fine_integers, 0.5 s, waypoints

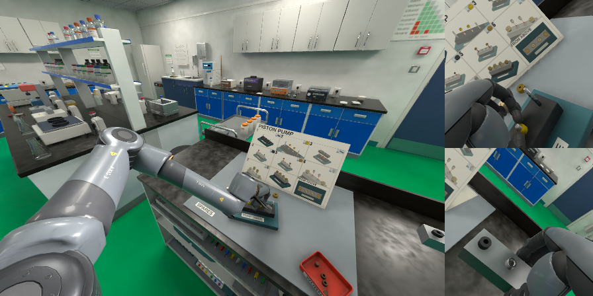R 491 -413 225, -2 -5 -100, 98 -20 -1, 35, tips 17 21 124, 26 72 125, 6 73 125, -15 73 121. L 567 56 63, 6 -2 -100, -95 31 -6, 4, tips 16 -31 107, 25 -58 109, 6 -45 64, -13 -42 57. Base. Camera 134 35 587, 78 34 -52, 40 -92 0
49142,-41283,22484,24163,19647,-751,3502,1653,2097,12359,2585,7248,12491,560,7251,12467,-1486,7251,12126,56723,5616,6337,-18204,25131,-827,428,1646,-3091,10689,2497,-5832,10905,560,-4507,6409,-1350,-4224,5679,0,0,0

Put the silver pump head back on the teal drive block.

49146,-40619,22726,24161,19556,-746,2022,2384,7299,9650,2384,4240,11393,560,5348,11699,-1587,6553,12007,56688,5720,7308,-18264,25063,-782,1010,1744,-2815,10783,2597,-6532,10905,560,-4362,7282,-1332,-4026,6581,12,0,-6
